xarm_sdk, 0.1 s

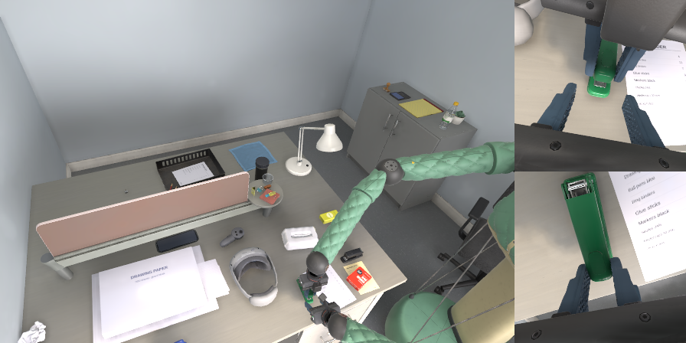R 901 143 59, -4 10 -99, -94 -34 0, 27. L 886 185 58, 25 -70 -67, -94 -34 0, 58. Base. Camera 1187 808 1345, -1 -74 -68, -100 -5 7
right.set_servo_cartesian([900.8, 143.1, 58.7, 179.7, 6.2, -70.2])
right.set_gripper_position(207)
left.set_servo_cartesian([885.9, 185.0, 58.4, -179.8, -48.0, -70.3])
left.set_gripper_position(449)
base.move(0.0, 0.0, 0.0)

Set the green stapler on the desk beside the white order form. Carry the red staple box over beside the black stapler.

right.set_servo_cartesian([902.7, 142.3, 49.5, 180.0, 6.3, -70.2])
right.set_gripper_position(136)
left.set_servo_cartesian([886.0, 184.4, 58.5, -179.7, -47.9, -70.5])
